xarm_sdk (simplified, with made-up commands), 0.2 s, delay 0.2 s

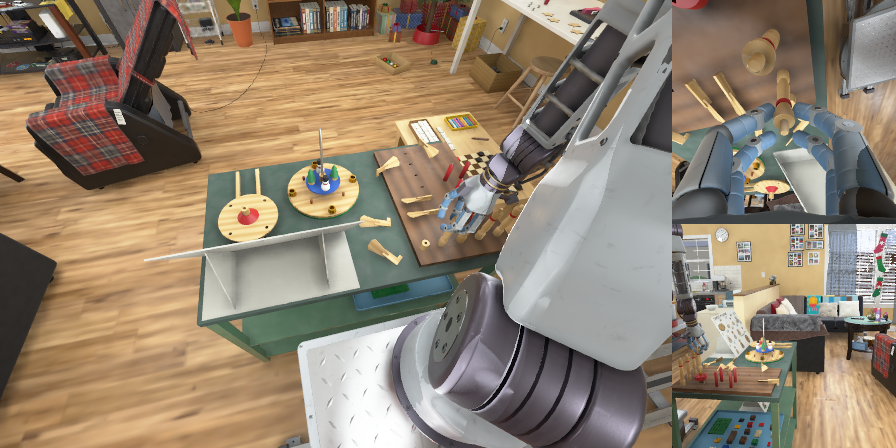R 553 -205 135, 7 25 -97, -97 26 0, 18, tips 18 -17 146, 18 17 146, -18 18 146, -18 -17 146. Base. Camera 230 174 703, 55 -13 -82, -22 -98 0
arm.set_servo_cartesian([553.2, -205.3, 135.2, -179.9, 14.9, -105.0])
arm.set_gripper_position(120)
arm.move_thumb(18.4, -16.6, 146.5)
arm.move_index(18.4, 17.3, 146.2)
arm.move_middle(-18.4, 17.8, 145.9)
arm.move_ring(-18.4, -17.2, 145.9)
base.move(0.0, 0.0, 0.0)

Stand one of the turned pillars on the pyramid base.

arm.set_servo_cartesian([553.2, -205.3, 135.3, -179.9, 14.9, -105.0])
arm.set_gripper_position(148)
arm.move_thumb(18.4, -18.2, 146.8)
arm.move_index(18.4, 19.9, 146.6)
arm.move_middle(-18.4, 10.1, 147.0)
arm.move_ring(-18.4, -9.4, 147.0)
base.move(0.0, -0.1, 0.0)
